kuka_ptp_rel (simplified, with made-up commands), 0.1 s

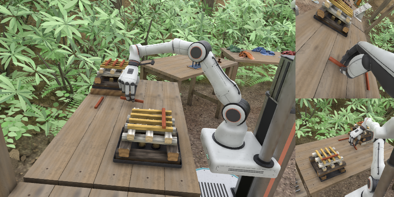R joints 32 36 69 -1 108 -149, 616 -209 54, -1 -1 -100, 21 98 -2, 10, tips 21 50 176, 33 82 178, 9 81 178, -14 58 84, -30 58 76. Torso joints 339. Base. Camera 492 952 600, 2 -91 -42, -100 -5 6

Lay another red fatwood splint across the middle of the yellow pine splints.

PTP_REL {A1 -0.96, A2 -3.66, A3 3.91, A4 2.24, A5 -3.00, A6 4.84}
GRIP(0.0)
SET_ring({ring_x 0.4, ring_y 0.6, ring_z -2.5})
SET_little({little_x -0.6, little_y 0.8, little_z -2.0})
